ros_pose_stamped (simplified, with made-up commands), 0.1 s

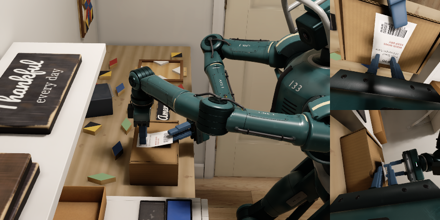R 462 1 108, 86 50 -10, 11 -1 99, 13. L 555 -1 98, 0 0 -100, 1 100 0, 30. Base. Camera 454 1275 978, 2 -85 -52, -100 -3 0
right_pose: {position: {x: 0.4623, y: 0.0010, z: 0.1082}, orientation: {x: 0.389, y: 0.629, z: 0.593, w: 0.317}}
right_gripper: {position: 0.0131}
left_pose: {position: {x: 0.5546, y: -0.0009, z: 0.0982}, orientation: {x: 0.003, y: 1.000, z: -0.002, w: 0.000}}
left_gripper: {position: 0.0304}
base: {forward: 0.0000, left: 0.0000, turn_left: 0.000}

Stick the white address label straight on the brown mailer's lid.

right_pose: {position: {x: 0.4464, y: -0.0024, z: 0.1092}, orientation: {x: 0.389, y: 0.630, z: 0.594, w: 0.315}}
left_pose: {position: {x: 0.5548, y: -0.0007, z: 0.0946}, orientation: {x: 0.003, y: 1.000, z: -0.004, w: 0.000}}
base: {forward: -0.0001, left: 0.0000, turn_left: 0.000}
